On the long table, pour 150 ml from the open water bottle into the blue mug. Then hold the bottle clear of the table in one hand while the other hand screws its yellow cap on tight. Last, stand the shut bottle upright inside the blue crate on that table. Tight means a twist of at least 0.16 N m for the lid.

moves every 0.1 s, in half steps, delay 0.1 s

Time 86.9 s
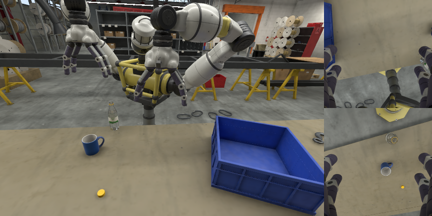C527 R394546465500600500599500486202t529383735i529616735m471616735r471384735e346485570 L500565419500600500401500514202t529617735i529383734m471383734r471617734e605495472

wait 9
R500502500501502498500t500501500i500499500m500499500r500501500 Lt500499500i500501500m500501500r500499500
R498518505499512488500t500512500i500488500m500488500r500512500 Lt500488500i500512500m500512500r500488500
R494536508496526479500 Li500512500m500512500r500488500
R485552513499536469500t500510500i500489500m500489500r500511500 Lt500490500i500511500m500511500r500489500
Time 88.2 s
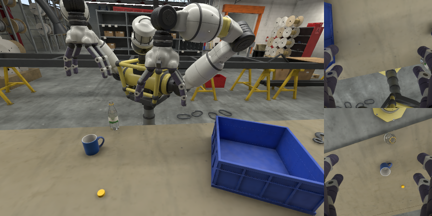C527 R394550466506600499597493477187t529393735i529606735m471606735r471394735e341486573 L501565419500600500401500514188t529607735i529393735m471393735r471607735e605495472

R487558514499540462500t500506499i500490499m500490499r500510499 Lt500494500i500511500m500511500r500489500
R487562514501542459500t500505500i500489500m500489500r500511500 Lt500495500i500511500m500511500r500489500
R489562515503542458500t500506500i500489500m500489500r500511500 Lt500494500i500511500m500511500r500489500
R488562517508540458500t500507500i500488500m500488500r500511500 Lt500493500i500511500m500511500r500489500
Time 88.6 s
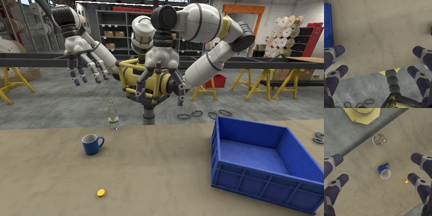C527 R394561468528596494584473452169t529400735i529595735m471595735r471405735e327490580 L501565419499600500401499514170t529600735i529405735m471405735r471595735e605495472

R489564515510538458500t500508500i500489500m500489500r500511500 Lt500492500i500511500m500511500r500489500
R489564515511538459500t500508500i500489500m500489500r500511500e415556543 Lt500492500i500511500m500511500r500489500
R489564515514536458500t500509500i500488500m500488500r500511500e418560542 Lt500492500i500511500m500511500r500489500
R489564515517534457500t500509500i500488500m500488500r500512500e419568539 Lt500491500i500511500m500511500r500489500
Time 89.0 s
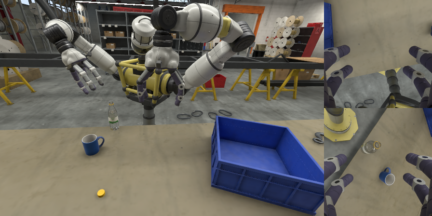C527 R393573471552585489556457429146t529410735i529582735m471582735r471418735e309500589 L500565419499600500401499514147t529590735i529418735m471418735r471582735e605495472

R487566514519532456500t500509500i500488500m500488500r500512500e419576534 Lt500491500i500512500m500512500r500488500
R489566515521530457500t500509500i500488500m500488500r500512500 Lt500491500i500512500m500512500r500488500
R491566516522530455500t500510500i500495500m500495500r500510500 Lt500491500i500512500m500512500r500488500
R491568516524528456500t500510500i500495500m500495500r500505500 Lt500490500i500512500m500512500r500488500
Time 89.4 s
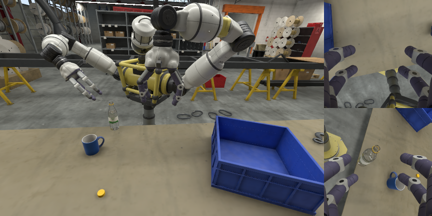C527 R392586473572567485523456414119t529422735i529567735m471567735r471432735e293515596 L500565419499600500401499514121t529579735i529432735m471432735r471568735e605495472

R489568515527524455500t500510500i500497500m500497500r500503500 Lt500490500i500512500m500512500r500488500
R491568516529522454500t500510500 Lt500490500i500512500m500512500r500488500
R492570514531520455500t500505500i500490499m500490499r500511499 Lt500489499i500512496m500512496r500488496
R494568515531516455500t500504500i500499500m500499500r500501500 Lt500488500i500512489m500512489r500488489
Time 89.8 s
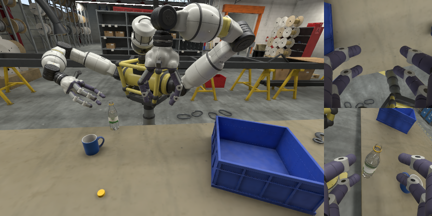C527 R391600477589542481492474404101t529435735i529562735m471562735r471438735e278539601 L500565419500600500401500514090t529564735i529448734m471448734r471552734e605495472

R494568515531514455500t500507499i500490499m500490499r500510499 Lt500488500i500511484m500511484r500489484
R494560513527512459500t500502500i500504500m500504500r500495500 Lt500488499i500512480m500512480r500488480
R495546511521508468500 Lt500488490i500504490m500504490r500496490
R498524505512504483500 Lt500488484i500503493m500503493r500497493
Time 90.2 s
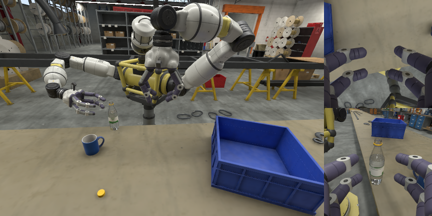C527 R390610479596521479480496402094t529439734i529559734m471559734r471442734e272555602 L500565419500600500401500514062t529551734i529463715m471463715r471537715e605495472

R499510502 Lt500489481i500502497m500502497r500498497
Lt500489489i500502498m500502498r500498498
Lt500492501i500509495m500509495r500491495
R498500499500500500500 Lt500501502i500501500m500501500r500499500
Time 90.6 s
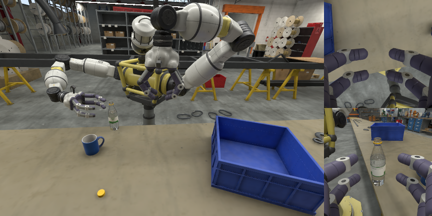C527 R390612479596517479479500402099t529438735i529563734m471563734r471437734e270561602 L500565419500600500401500514042t529534716i529466710m471466710r471534710e605495472

Lt500501494
R504504500t500505500i500495500m500495500r500505500 Lt500497492i500500502m500500502r500500502
R524524495 Lt500498495i500499501m500499501r500501501
R546546490t500505500
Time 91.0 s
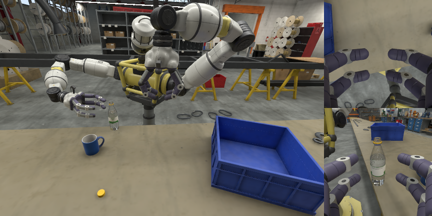C527 R391613479596517479479500402095t529440735i529561734m471561734r471439734e270561602 L500565419500600500401500514040t529533711i529467711m471467711r471533711e605495472

R559560485t500501500i500500501m500500501r500500501
R566562485t500507499i500491499m500491499r500509499 Li500499500m500499500r500501500
R570550485t500502500i500497500m500497500r500503500
R572538486t500508499i500489499m500489499r500511499
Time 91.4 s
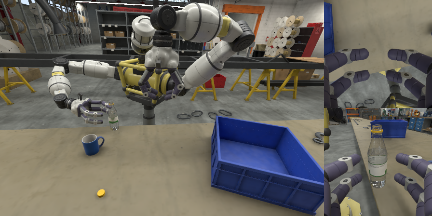C527 R406626476596517480479500402081t529447734i529554734m471554734r471446734e272569589 L500565419500600500401500514041t529533711i529467711m471467711r471533711e605495472

R563526486t500498501i500502501m500502501r500498501
R550518491t500498500
R525506493
Ri500502500m500502500r500498500
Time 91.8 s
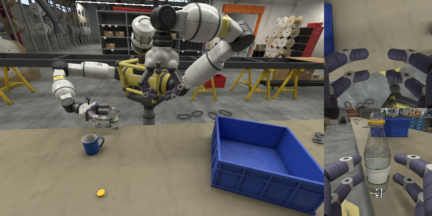C527 R416630474596517479479500402084t529445735i529555735m471555735r471445735e274572582 L501565419500600500401500514042t529534711i529466711m471466711r471534711e605495472

hold
hold
Rt500506500i500494500m500494500r500506500
Rt500512500i500488500m500488500r500512500
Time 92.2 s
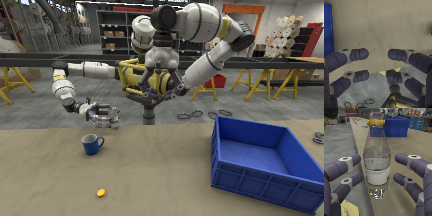C527 R416630474596517479479500402084t529445734i529555735m471555735r471445735e274572582 L500565419500600500401500514042t529534711i529466711m471466711r471534711e605495472

Rt500512500i500488500m500488500r500512500
Rt500512500i500487500m500487500r500513500
Rt500512500i500487500m500487500r500513500
R500500500t500499500i500487500m500493500r500499500
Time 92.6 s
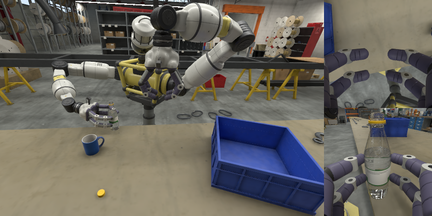C527 R416630474596517479479500402055t529460735i529541735m471542736r471457736e274571582 L500565419500600500401500514042t529534711i529466711m471466711r471534711e605495472

Rt500503499i500495498m500494498r500506498
Rt500510497i500487495m500485495r500516495
Rt500519495i500481493m500478493r500528492
Rt500519494i500478492m500476492r500529491
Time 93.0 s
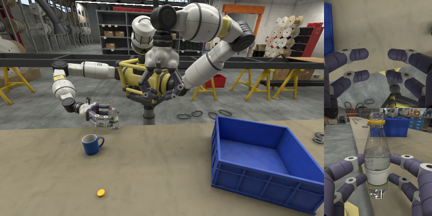C527 R416630474596517479479500402052t529460735i529538734m471540735r471458735e274572582 L500565419500600500401500514042t529534711i529466711m471466711r471534711e605495472

Ri500478493r500527492
Ri500477493m500476492
Rt500516495
hold
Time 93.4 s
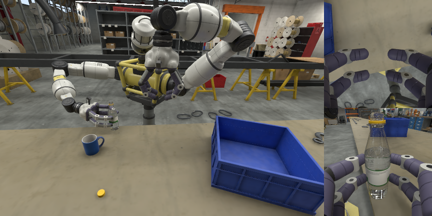C527 R416630474596517479479500402051t529461734i529538734m471540734r471459735e274572582 L500565419500600500401500514042t529534711i529466711m471466711r471534711e605495472

hold
hold
hold
hold
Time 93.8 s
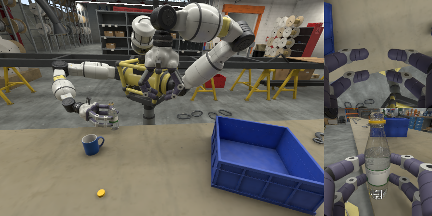C527 R416630474596517479479500402051t529461734i529538734m471540734r471459735e274572582 L500565419500600500401500514042t529534711i529466711m471466711r471534711e605495472

hold
hold
R500466500
R500430500
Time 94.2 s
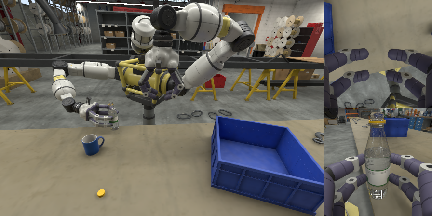C527 R416630474596517479479500402051t529461734i529538734m471540734r471459735e274572582 L500565419500600500401500514042t529534711i529466711m471466711r471534711e605495472

R500396500
R497388497
R486392478499506502500e514414522
R472404459497514503500e518412523
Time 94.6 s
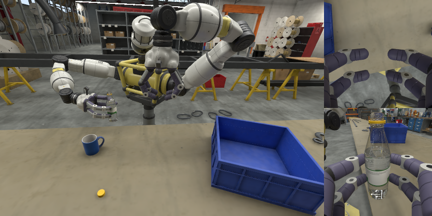C527 R415606472596518477477500403051t529461734i529538734m471540734r471459735e276555587 L500565419500600500401500514042t529534711i529466711m471466711r471534711e605495472

R458436438497522503500e510446522
R443468420495528502500e499484517
R437492411495532502500
R437496409492532503500
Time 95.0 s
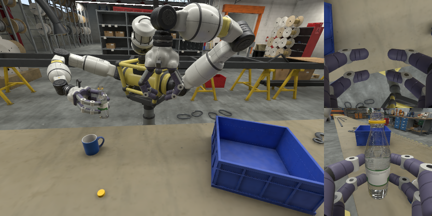C527 R404598456589520460459496409051t529461734i529538734m471540734r471459735e278547590 L500565419500600500401500514042t529534711i529466711m471466711r471534711e605495472

R439498410492534503500e497508501
R437500409494536504500e501502498
R437504409494536504500e498514495
R438506412493536506500e493530490
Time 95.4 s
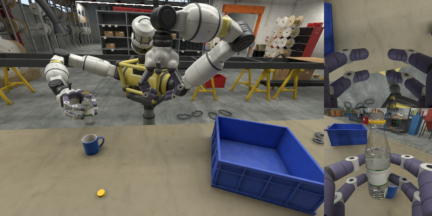C527 R390597436577520440440491420051t529461734i529538734m471540734r471459735e278548589 L500565419500600500401500514042t529534711i529466711m471466711r471534711e605495472

R439516410493538506500e488548488
R443524416493540506500
R453534429494538504500
R460538441494534504500
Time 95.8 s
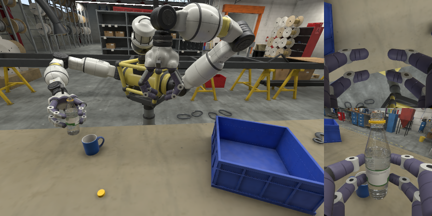C527 R378602417558521422423486438051t529461734i529538734m471540734r471459735e276559585 L501565419500600500401500514042t529534711i529466711m471466711r471534711e605495472

R464540447492530503500
R469540451492530503500
R469544451492530503500
R472538459489524510500
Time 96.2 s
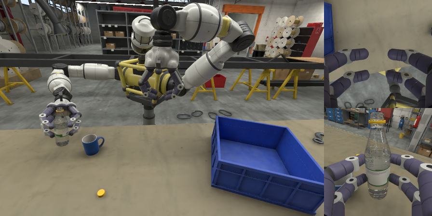C527 R370611405540520411412481456051t529461734i529538734m471540734r471459735e274582580 L500565419500600500401500514042t529534711i529466711m471466711r471534711e605495472

R481532470487516520500
R492522483486510527500
R503512497486504527500
R507504503491500520500
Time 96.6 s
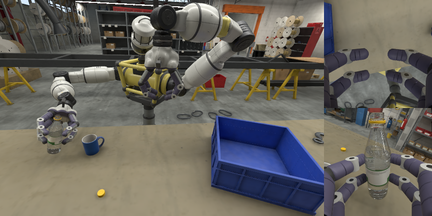C527 R367616401530518406414462465051t529461734i529538734m471539734r471459735e275593577 L500565419500600500401500514042t529534711i529466711m471466711r471534711e605495472

R505500504495498511500
R502498501
hold
hold
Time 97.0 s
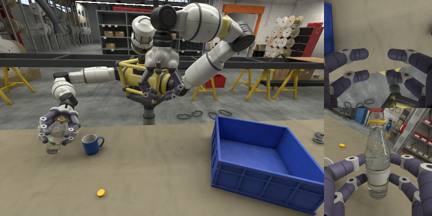C527 R368616401530518406416457465051t529461734i529538734m471539734r471459735e275593577 L500565419500600500401500514042t529534711i529466711m471466711r471534711e605495472

R505500502495498511500
R508502506492496523500
R510502507492494529500
R510500507491494531500
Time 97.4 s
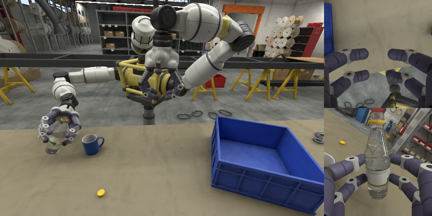C527 R369616402530517406422448466051t529461734i529538734m471539734r471459735e276593577 L500565419500600500401500514042t529534711i529466711m471466711r471534711e605495472

R511504505491494531500e502478495
R509512504492494529500e502480495
R508516501492494529500e503482493
R507518503492494529500e502490495
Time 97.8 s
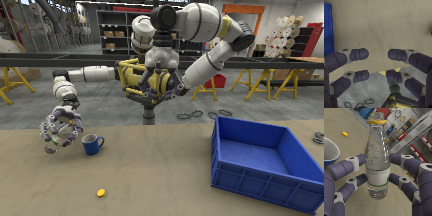C527 R371618403530517406438429467051t529461734i529538734m471539734r471459735e276589576 L500565419500600500401500514042t529534711i529466711m471466711r471534711e605495472

R508520501491494531500e503488493
R506520501492494529500e503488493
R504518500492494529500e503486493
R499514497492496529500e503484493 Le501498498
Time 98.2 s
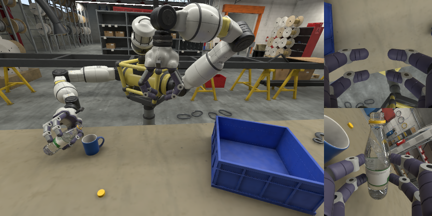C527 R373623403530517406459414471051t529461734i529538734m471539734r471459735e277588574 L500565419500600500401500514042t529534711i529466711m471466711r471534711e605496472

R495508496491496531500e507480490
R496502494491494531500e507478490
R496502494493494530500t500517495i500476493m500475493r500527492
R496498494492494527500e506466492
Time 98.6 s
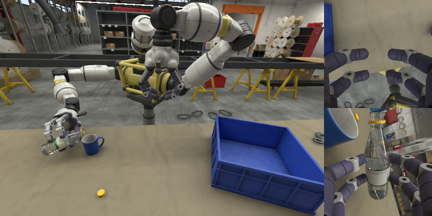C527 R372625402530517406478406476051t529461734i529538734m471539734r471459735e277585573 L500565419500600500401500514042t529534711i529466711m471466711r471534711e605494472

R500488496493496525500
R501490498496498520500
R501494498497498512500
R501496498
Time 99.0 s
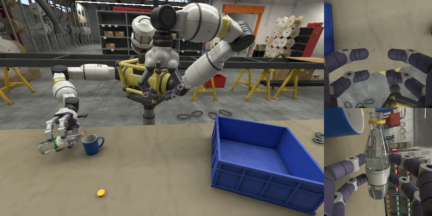C527 R372624401530517406495402480051t529461734i529538734m471539734r471459735e278578571 L501565419500600500401500514042t529534711i529466711m471466711r471534711e605495472

R498498499499500502500
R500496500
R500496500499500502500
R500496500499500502500
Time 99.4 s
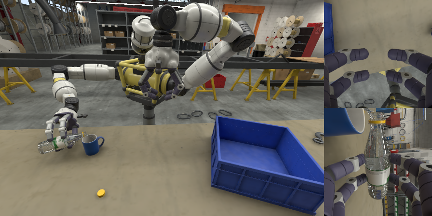C527 R372623401530517406496402481051t529461734i529538734m471539734r471459735e278578571 L500565419500600500401500514042t529534711i529466711m471466711r471534711e605495472

R500496500499500502500
R502496501498500504500
hold
hold
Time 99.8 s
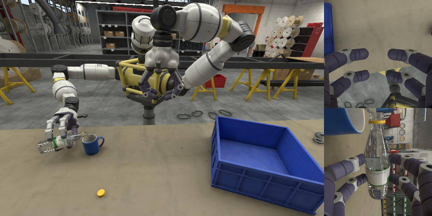C527 R372623401530517406498402482051t529461734i529538734m471539734r471459735e279578571 L500565419500600500401500514042t529534711i529466711m471466711r471534711e605495472

R500496500499500502500
hold
R500496500499498502500
hold
